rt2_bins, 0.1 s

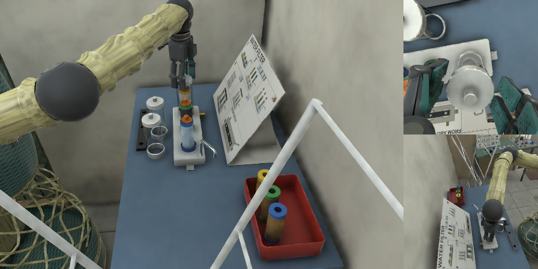R 701 251 179, 0 1 -100, 28 96 1, 70. Camera 870 -713 721, -9 77 -63, 100 9 -3

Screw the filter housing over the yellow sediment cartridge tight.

0 128 128 128 128 128 127 156
